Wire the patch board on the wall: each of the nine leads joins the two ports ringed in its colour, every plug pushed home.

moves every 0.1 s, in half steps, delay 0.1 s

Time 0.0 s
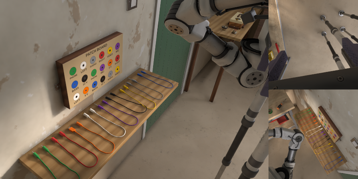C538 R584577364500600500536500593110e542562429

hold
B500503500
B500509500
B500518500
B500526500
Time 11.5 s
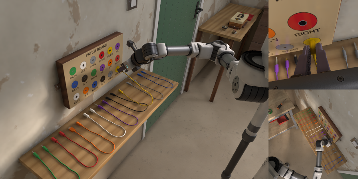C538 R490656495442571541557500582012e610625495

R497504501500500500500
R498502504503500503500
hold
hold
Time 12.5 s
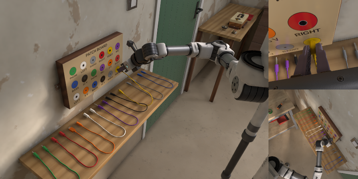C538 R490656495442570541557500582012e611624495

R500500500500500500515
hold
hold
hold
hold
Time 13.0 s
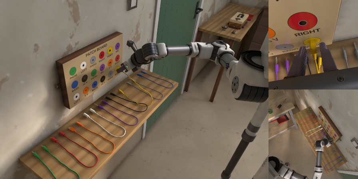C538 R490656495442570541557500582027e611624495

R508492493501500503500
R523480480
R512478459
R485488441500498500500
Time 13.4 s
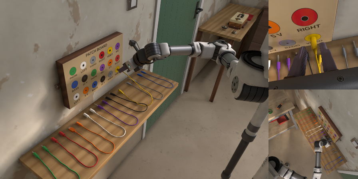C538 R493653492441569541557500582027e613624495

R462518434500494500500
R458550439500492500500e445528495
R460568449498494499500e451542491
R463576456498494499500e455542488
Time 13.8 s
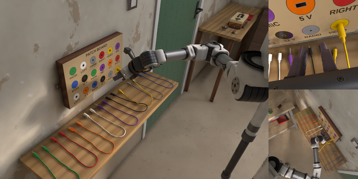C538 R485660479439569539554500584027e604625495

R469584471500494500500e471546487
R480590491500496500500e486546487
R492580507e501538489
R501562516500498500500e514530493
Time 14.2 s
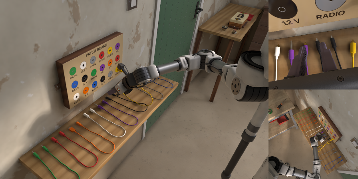C538 R479678475439570537551500586027e597635492

R506536516
R504514506
hold
R500500500
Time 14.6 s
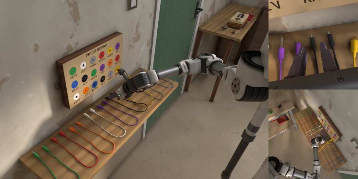C538 R480685477438570536551500586027e599639491

hold
R491508505498500499500
R480522511497498497500
R477528512498498495500
R482526510
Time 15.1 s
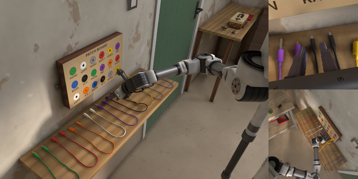C538 R477687478439571535550501587027e597639491

R491518505499500497500
R497508503
hold
hold
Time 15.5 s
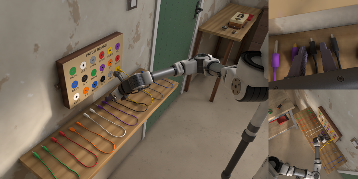C538 R475691479440572534550500587027e595640490

R500502500
R500502500500500500473
hold
hold
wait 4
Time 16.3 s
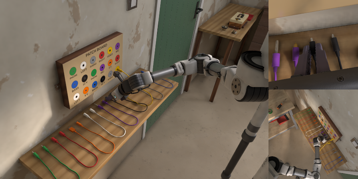C538 R475691479440572534550500587011e595640490

R502496501
R504486500
R509476495
R515470491
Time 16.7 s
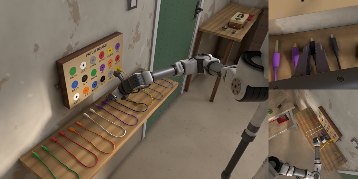C538 R475689479440572534550500587011e595639490

R516472490
R515480491e513498501
R510488493
R503496497
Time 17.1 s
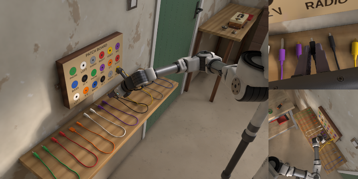C538 R479684477440572534550500587011e597637491

hold
hold
R499498497
R497484483500502500500
R493464468501504503500
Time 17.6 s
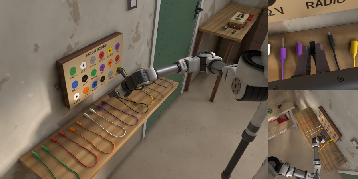C538 R479683477440572534550500587011e598637491

R499438464501508503500
R508418468501510503500
R509408476501510503500e478464505
R506410483502508501500e478462505
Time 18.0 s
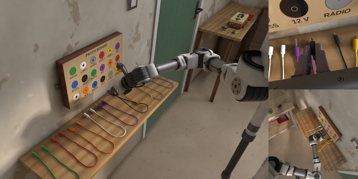C538 R479671470441571538554500584011e593632492

R489436499502504501500e478472501
R474464512
R481486513
R493496506
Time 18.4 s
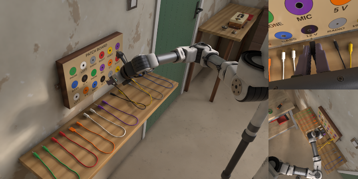C538 R478656469442570541557500582011e588626492

hold
hold
R500500500
hold
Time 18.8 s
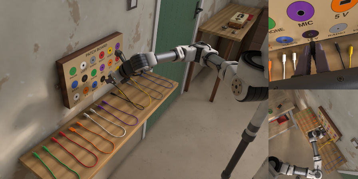C538 R477656469441570541557500582011e588625492

hold
hold
R495502502
R491504505
R490504507
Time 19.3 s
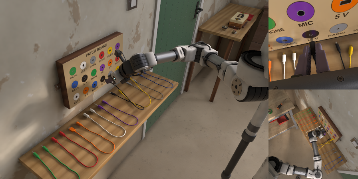C538 R476656470441570540557500582011e588625492

R490502507
R490500507
R490498507
R490498508
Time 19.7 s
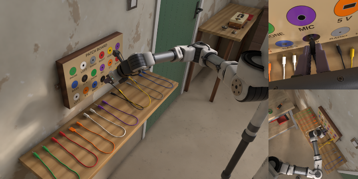C538 R474657471442570540557500582011e586625492

R487498509
R486498511
R483500514
R480500515
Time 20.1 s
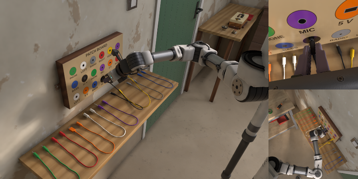C538 R474656471443572540557500582011e586625492

R480500515
R476500518
R497502501501500503500
R499502502
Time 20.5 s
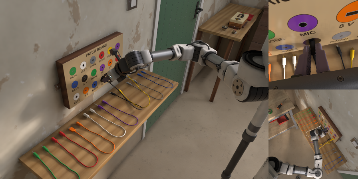C538 R473656472444573539557500582011e584624492

R499502502503500503500
hold
hold
hold
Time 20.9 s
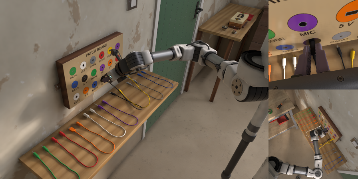C538 R473656472442571540557500582011e585624492

R500502500500500500500
hold
hold
hold
R500500500
hold
hold
hold
R500500500500500500516
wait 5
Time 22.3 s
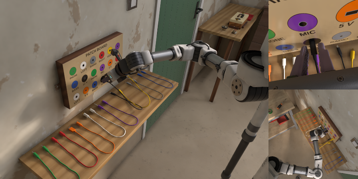C538 R473656472442571540557500582026e585624492

R503498499
R517486488501500503500
R532472477501504503500
R539468476502514501500
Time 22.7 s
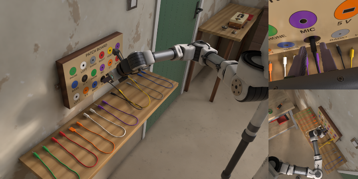C538 R475654470442570540557500582027e586624492

R537472482502524501500
R532482488500532500500
R532490493500536500500e469476495
R538490493500536500500e474460495
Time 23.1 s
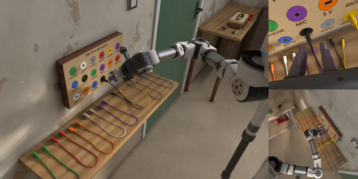C538 R483649466450570551572500569027e584621492

R546492495500534500500e480452495
R550516512500530500500e502452501
R544544533501526498500e517458506
R527564552501520498500e518456504
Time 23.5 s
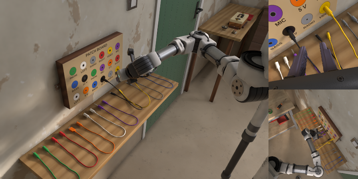C538 R493651468464570562587500550027e581611492

R507576561500512500500e519484507
R497580565500506500500
R493582563498504499500
R491580564
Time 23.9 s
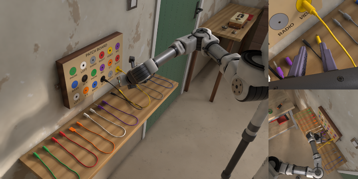C538 R495667481470569565591500542027e585608493

R488576560500502500500
R490564550e506534501
R492548536e504528500
R496524518e504518500
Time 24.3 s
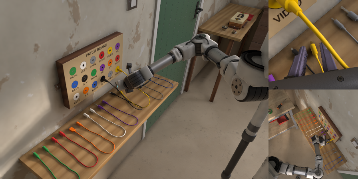C538 R492683493471570566591500541027e587616493

R500506504e503506499
hold
R500500500
hold
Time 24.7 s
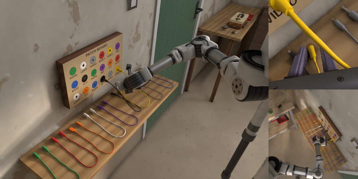C538 R492685494471570566591500541027e587618493

hold
hold
R494514499498508499504
R489528499496514498500
R491532500496512498500
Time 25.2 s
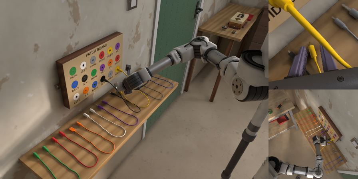C538 R491687494474570566593500537027e586619493

R496524500
R498512499500502500500
hold
hold
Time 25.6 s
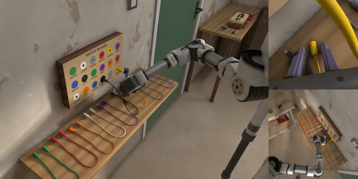C538 R490691494477571566594500533031e582622491

hold
hold
R500502500500500500469
hold
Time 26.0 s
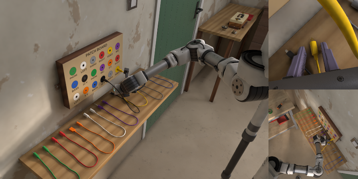C538 R490691494477571566594500533031e582622491

hold
hold
hold
hold
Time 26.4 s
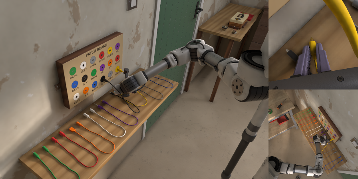C538 R490691494477571566594500533012e582622491

R502500501
R500488500
R499472502
R500464500
R500468500
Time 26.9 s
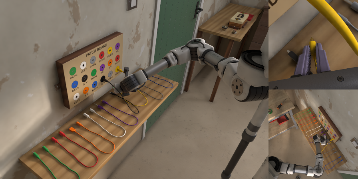C538 R490688494477571566594500533012e582620492

R500480500
hold
hold
hold
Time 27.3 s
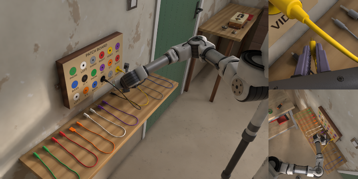C538 R490683494477571566594500533012e583618492

hold
R531496510
R563488520e568490516
R581466520499496502500e591476518
R576442506499490502500e593458514
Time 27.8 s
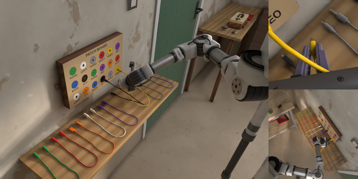C538 R499681497476571566594500534012e590616494

R538414480500480500500e566444506
R495396458503470499500
R474388451503464499500
R470390455502464501500
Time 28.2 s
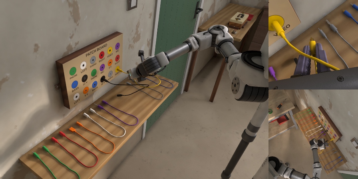C538 R505662491464570562587500550012e604605495

R465392457501462503500e517452492
R459392459503462503500
R452388460503462503500
R448390465501464503500
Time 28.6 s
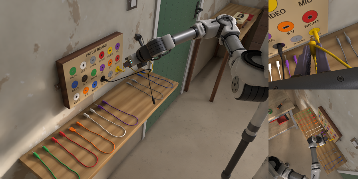C538 R497638482448569551570500572012e608592494

R447418487501474503500
R448454507499486502500
R468480512
hold
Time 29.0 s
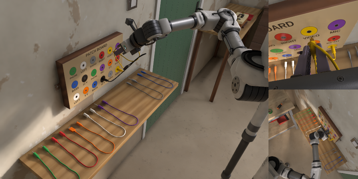C538 R486623481440568542557500582012e604585492

hold
hold
R500502500500500500500
hold
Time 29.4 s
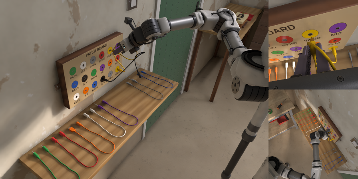C538 R485623481440568542557500582012e604585492

R500500500
R497502503
R493504506
R490502507
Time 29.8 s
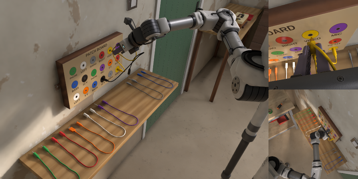C538 R485623481439568542557500582012e604585492

R490500507
R491500505
R491500505
R490500507
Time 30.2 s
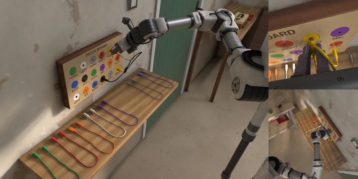C538 R483624482439568542557500582012e602586492

R489500510
R486500511
R485500513
R482500516
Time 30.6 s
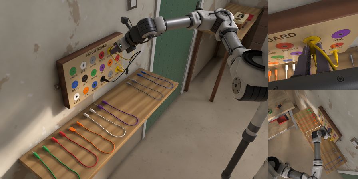C538 R482623483440569541557500582012e601586492

R482500516e490514502
R479500517e490512502
R497502501500500500500e502500501
R498502504503500503500e506498501
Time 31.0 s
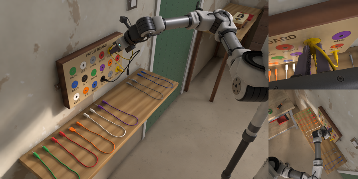C538 R481623483441570541557500582012e600587492

Re504500500
hold
hold
hold
R500498500500500500500
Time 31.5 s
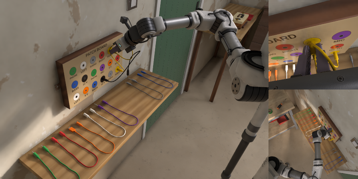C538 R481623483440569541557500582012e600586492

hold
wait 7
R500500500500500500512
hold
hold
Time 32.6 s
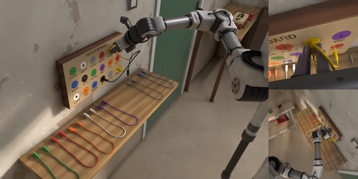C538 R481623483440569541557500582012e600586492

hold
hold
hold
R506496496501500503500
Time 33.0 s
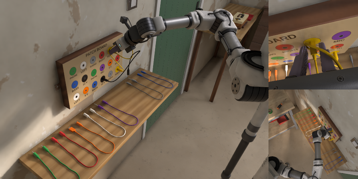C538 R481623483440569541557500582024e600586492

R513488491502500505500
R525478483502502505500
R534470474503500503500
R540468466503500503500
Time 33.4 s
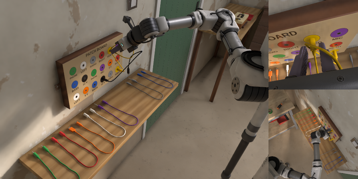C538 R484621481439566543557501582024e603585492

R544470461503500503500
R545472459501500503500
R544478456499500502500
R541484459500500500500
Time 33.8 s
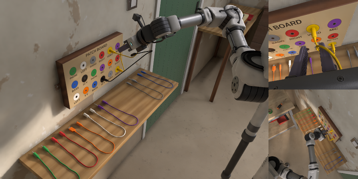C538 R493615474437563545558500582024e610581490

R533490467
R519496478
hold
R502498496
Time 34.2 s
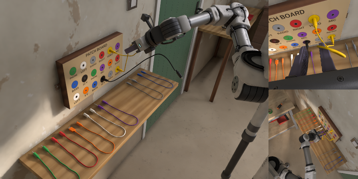C538 R500613467436563545558500582024e613578489

hold
hold
hold
hold
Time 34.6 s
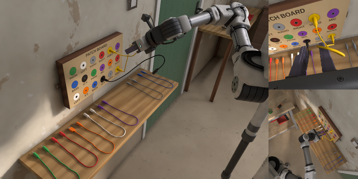C538 R500612466437563545558500582024e613578489

hold
hold
hold
hold
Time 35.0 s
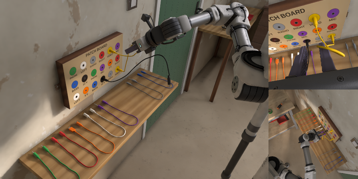C538 R500612466437563545558500582024e613578489

hold
hold
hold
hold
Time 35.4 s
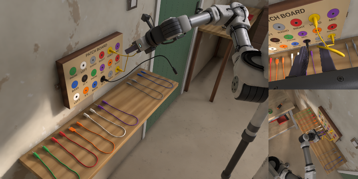C538 R500612466437563545558500582024e613578489

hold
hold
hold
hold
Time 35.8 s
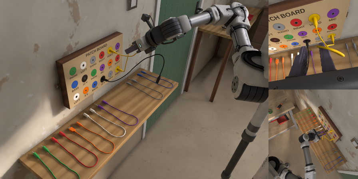C538 R500612466437563545558500582024e613578489

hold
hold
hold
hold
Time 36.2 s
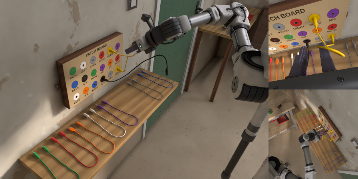C538 R500612466437563545558500582024e613578489

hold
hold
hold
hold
